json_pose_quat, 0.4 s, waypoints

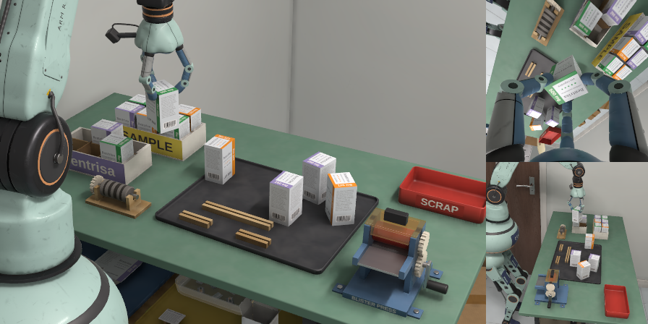R 476 100 243, 5 5 -100, 100 8 5, 50, tips 0 -33 146, 28 17 146, -29 17 146. Base. Camera -675 -732 843, 77 43 -48, 49 -87 0
{"arm": {"position": [0.476, 0.100, 0.243], "rotation": [0.001, 0.678, 0.734, 0.033], "gripper": 0.050, "thumb": [0.000, -0.033, 0.146], "index": [0.028, 0.017, 0.146], "middle": [-0.029, 0.017, 0.146]}, "base": [0.000, 0.000, 0.000]}

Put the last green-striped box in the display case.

{"arm": {"position": [0.499, 0.266, 0.228], "rotation": [0.009, 0.550, 0.833, 0.056], "gripper": 0.035, "thumb": [0.000, -0.025, 0.144], "index": [0.019, 0.011, 0.143], "middle": [-0.019, 0.010, 0.143]}}
